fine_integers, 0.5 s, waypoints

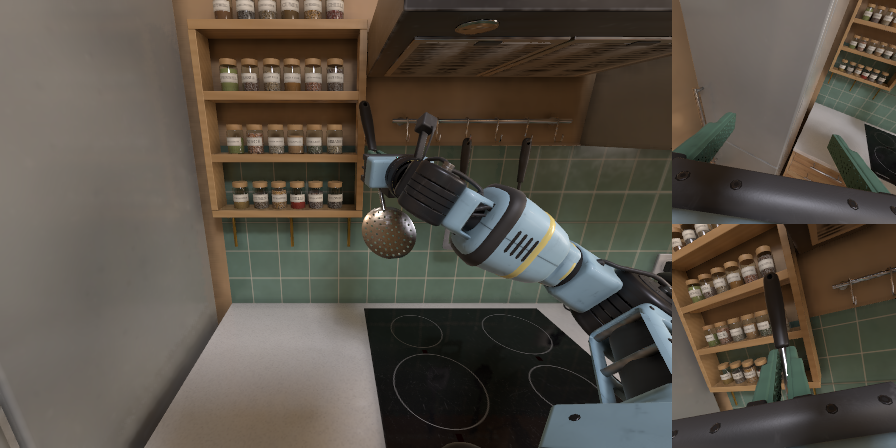R 483 -543 530, 85 -50 16, -50 -86 -2, 8. L 272 302 528, 86 -41 -29, -43 -90 -2, 110. Head -45 17. Camera 118 -66 576, 67 -67 -30, -71 -71 0
48311,-54349,53042,17470,-4948,20735,813,27158,30165,52836,22829,-5324,16930,11000,-7853,3045

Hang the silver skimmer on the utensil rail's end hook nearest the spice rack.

42561,-70158,55303,19274,-7935,16381,37,27129,30158,52848,22830,-5322,16934,11000,-7851,3049
